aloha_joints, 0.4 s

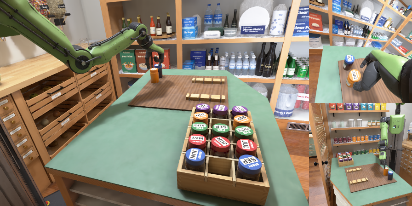R joints 32 -8 76 -71 8, 658 -55 1008, 1 21 -98, 100 -4 0, 35, tips 15 12 124, 15 81 125, 7 43 74, -10 40 66. Torso joints 858. Base. Camera 115 -877 1293, 48 75 -46, 82 -57 -8
[0.561, -0.145, 1.333, -1.235, 0.144, 0.36, 0.015, 0.012, 0.124, 0.015, 0.081, 0.125, 0.007, 0.043, 0.074, -0.010, 0.040, 0.066, 0.858, 0.000, 0.000, 0.000]

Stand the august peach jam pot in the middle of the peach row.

[0.571, -0.161, 1.312, -1.221, 0.126, 0.36, 0.015, 0.012, 0.124, 0.015, 0.082, 0.125, 0.007, 0.043, 0.074, -0.010, 0.040, 0.066, 0.858, 0.000, 0.000, 0.000]
